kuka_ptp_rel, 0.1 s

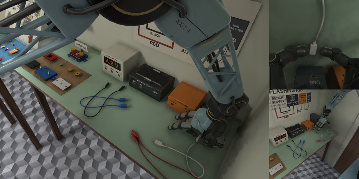R joints 36 60 10 84 -4 35 -128, 737 -352 11, 7 9 -99, -17 98 8, 22, tips 0 -24 158, 30 113 166, 0 21 161, -30 114 166. Torso joints 580. Camera 248 -457 676, 52 50 -69, 71 -70 3

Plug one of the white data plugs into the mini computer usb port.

GRIP(22.6)
SET_ring({ring_x 0.0, ring_y 1.4, ring_z -1.1})
